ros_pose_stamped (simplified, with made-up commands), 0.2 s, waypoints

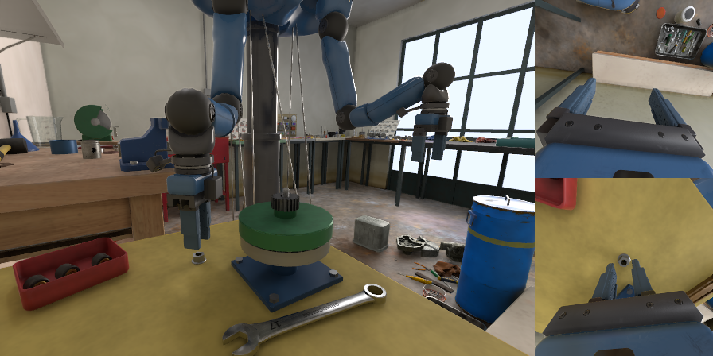R 473 -441 48, 0 0 -100, -76 65 0, 29. L 493 237 163, 0 0 -100, 0 100 0, 94. Base. Camera 906 -532 248, -86 47 -20, 48 88 1
right_pose: {position: {x: 0.4732, y: -0.4412, z: 0.0479}, orientation: {x: 0.417, y: -0.909, z: -0.001, w: 0.002}}
right_gripper: {position: 0.0293}
left_pose: {position: {x: 0.4931, y: 0.2371, z: 0.1628}, orientation: {x: 0.000, y: 1.000, z: 0.000, w: 0.001}}
left_gripper: {position: 0.0940}
base: {forward: 0.0000, left: 0.0000, turn_left: 0.000}

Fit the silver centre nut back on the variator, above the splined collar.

right_pose: {position: {x: 0.4723, y: -0.4421, z: 0.0366}, orientation: {x: 0.448, y: -0.894, z: -0.001, w: 0.002}}
left_pose: {position: {x: 0.4932, y: 0.2372, z: 0.1627}, orientation: {x: 0.000, y: 1.000, z: 0.000, w: 0.001}}
